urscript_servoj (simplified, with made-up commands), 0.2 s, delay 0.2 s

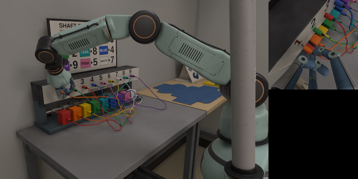R joints -35 48 54 -42 73 -137, 621 257 1026, 37 -44 -82, -93 -17 -33, 14, tips 0 28 101, 9 3 143, -7 2 142. Torso joints 272. Base. Camera -174 737 1295, 62 -74 -27, -77 -64 1
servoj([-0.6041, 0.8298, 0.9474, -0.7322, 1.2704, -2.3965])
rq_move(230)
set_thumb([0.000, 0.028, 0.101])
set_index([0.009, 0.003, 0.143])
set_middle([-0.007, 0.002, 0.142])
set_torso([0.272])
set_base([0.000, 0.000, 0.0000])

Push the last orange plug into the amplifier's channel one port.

servoj([-0.6014, 0.8387, 0.9276, -0.7302, 1.2766, -2.4053])
rq_move(255)
set_index([-0.004, 0.000, 0.136])
set_middle([0.005, -0.001, 0.135])
